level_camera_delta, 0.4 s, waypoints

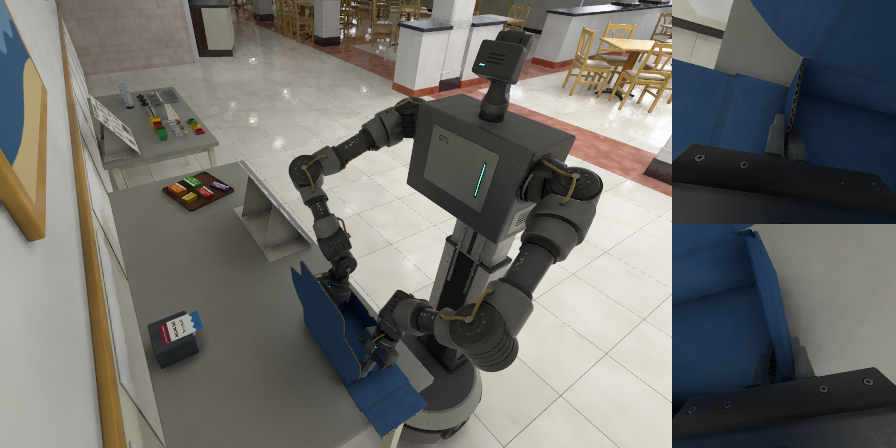R 2 959 765, -18 98 -11, -52 0 85, 21. L 100 955 540, -42 87 -25, -54 -2 84, 3. Base. Camera 1764, 2 62 79, 100 -3 0

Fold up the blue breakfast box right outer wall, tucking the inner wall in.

R498499500500500500487 L499509498498499501501
